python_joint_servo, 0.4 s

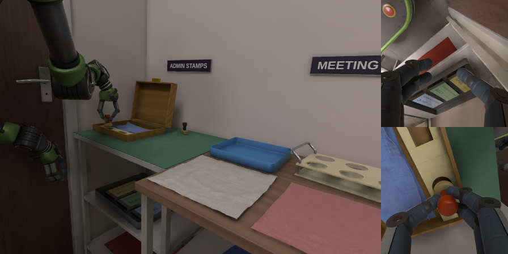R joints -53 36 69 -34 -89 -117, 497 233 852, -5 1 -100, -96 26 5, 5, tips 0 -12 145, 12 11 146, -12 8 147. L joints -14 -41 105 -64 -43 -72, 274 252 621, 32 -2 -95, 64 74 21, 36, tips 0 27 145, 12 -26 147, -12 -26 146. Torso joints 567. Camera -72 -728 1052, 77 60 -21, 62 -78 5
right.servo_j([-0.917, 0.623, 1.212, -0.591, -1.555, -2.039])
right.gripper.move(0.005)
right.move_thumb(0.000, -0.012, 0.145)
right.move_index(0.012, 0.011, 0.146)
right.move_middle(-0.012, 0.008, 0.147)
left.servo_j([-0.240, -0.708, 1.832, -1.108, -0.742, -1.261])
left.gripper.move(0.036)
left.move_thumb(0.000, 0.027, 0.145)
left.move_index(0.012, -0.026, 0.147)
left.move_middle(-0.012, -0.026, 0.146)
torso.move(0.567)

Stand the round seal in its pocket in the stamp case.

right.servo_j([-0.892, 0.611, 1.215, -0.540, -1.534, -2.040])
right.gripper.move(0.000)
right.move_thumb(0.000, 0.000, 0.139)
right.move_index(0.012, 0.000, 0.141)
right.move_middle(-0.012, -0.004, 0.142)
left.servo_j([-0.239, -0.708, 1.832, -1.108, -0.741, -1.261])
